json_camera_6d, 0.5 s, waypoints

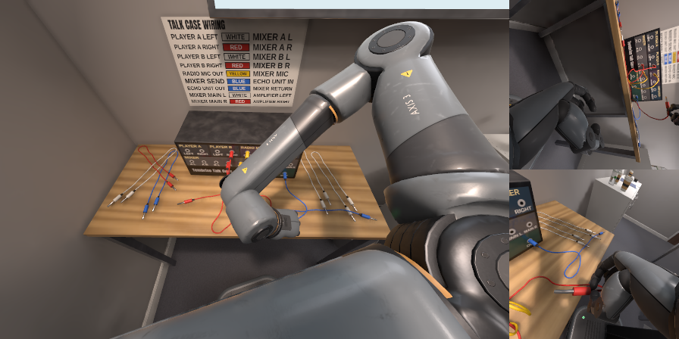R 63 157 503, -18 41 89, 98 6 17, 0, tips 16 33 108, 24 48 109, 6 43 70, -13 41 62. L -150 498 504, 86 -49 14, 33 34 -88, 12, tips 17 -26 108, 26 -66 109, 6 -44 75, -13 -40 66. Base. Head -16 52. Camera 1439, 0 -61 -79
{"right": {"position": [0.063, 0.157, 0.503], "rotation": [-0.020, -0.908, 0.418, 0.983, 0.058, 0.172], "gripper": 0.000, "thumb": [0.016, 0.033, 0.108], "index": [0.024, 0.048, 0.109], "middle": [0.006, 0.043, 0.070], "ring": [-0.013, 0.041, 0.062]}, "left": {"position": [-0.150, 0.498, 0.504], "rotation": [-0.386, -0.804, -0.453, 0.331, 0.337, -0.881], "gripper": 0.012, "thumb": [0.017, -0.026, 0.108], "index": [0.026, -0.066, 0.109], "middle": [0.006, -0.044, 0.075], "ring": [-0.013, -0.040, 0.066]}, "base": [0.000, 0.000, 0.000], "head": [-0.286, 0.909]}

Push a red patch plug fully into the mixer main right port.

{"right": {"position": [0.137, 0.068, 0.557], "rotation": [0.413, -0.808, 0.420, 0.864, 0.493, 0.099], "gripper": 0.000, "thumb": [0.018, 0.037, 0.106], "index": [0.024, 0.043, 0.106], "middle": [0.006, 0.043, 0.070], "ring": [-0.013, 0.041, 0.062]}, "left": {"position": [-0.150, 0.498, 0.503], "rotation": [-0.386, -0.803, -0.453, 0.331, 0.338, -0.881], "gripper": 0.012, "thumb": [0.017, -0.026, 0.108], "index": [0.026, -0.066, 0.109], "middle": [0.006, -0.044, 0.075], "ring": [-0.013, -0.040, 0.067]}, "base": [0.000, 0.000, 0.000], "head": [-0.286, 0.909]}
